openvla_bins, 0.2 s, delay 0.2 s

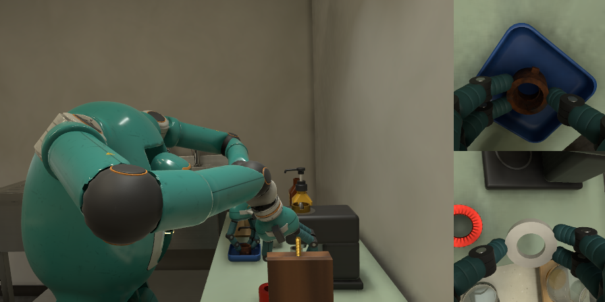R 154 240 747, 46 79 41, 89 -42 -19, 40, tips 0 -28 145, 12 29 147, -12 28 147. L 56 296 1061, 6 99 13, -87 12 -48, 28, tips 0 23 145, 12 -22 146, -12 -22 146. Base. Camera 460, -6 -99 -12

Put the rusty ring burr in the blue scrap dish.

128 128 128 128 128 128 51 128 128 128 128 128 128 128 128 128 128 128 128 128 128 128 44 128 138 131 128 120 130 128 120 130 128 128 128
